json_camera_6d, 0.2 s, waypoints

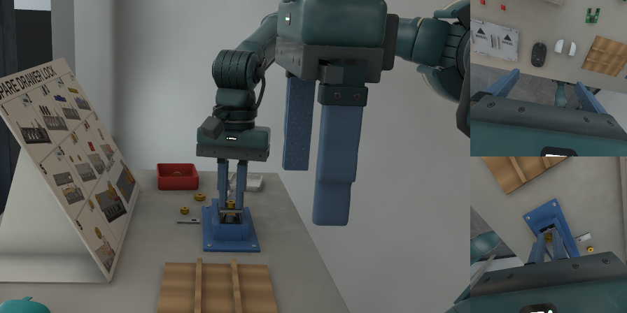R -6 70 893, -4 97 24, -98 -8 15, 16. L 53 14 387, -5 97 25, -7 -25 97, 110. Base. Camera 360, 5 -97 -25
{"right": {"position": [-0.006, 0.070, 0.893], "rotation": [-0.168, 0.230, -0.959, -0.985, -0.082, 0.153], "gripper": 0.016}, "left": {"position": [0.053, 0.014, 0.387], "rotation": [-0.997, -0.031, -0.077, -0.067, -0.252, 0.966], "gripper": 0.110}, "base": [0.000, 0.000, 0.000]}

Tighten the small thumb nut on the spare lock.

{"right": {"position": [-0.007, 0.070, 0.893], "rotation": [-0.184, 0.230, -0.956, -0.982, -0.084, 0.168], "gripper": 0.000}, "left": {"position": [0.053, 0.014, 0.387], "rotation": [-0.997, -0.030, -0.077, -0.067, -0.252, 0.966], "gripper": 0.110}, "base": [0.000, 0.000, 0.000]}
